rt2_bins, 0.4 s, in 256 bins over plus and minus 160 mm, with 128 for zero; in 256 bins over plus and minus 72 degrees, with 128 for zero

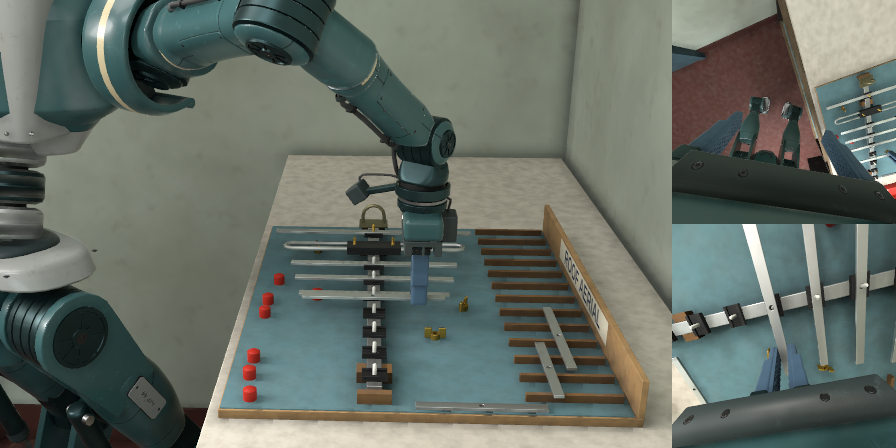R 184 -538 67, 0 0 -100, 84 54 0, 11. L 352 -10 337, 0 0 -100, 0 -100 0, 110. Base. Camera -775 -1076 564, 77 54 -34, 57 -82 0

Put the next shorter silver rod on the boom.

0 128 128 116 128 128 128 255 128 128 128 128 128 128 0 128 128 128
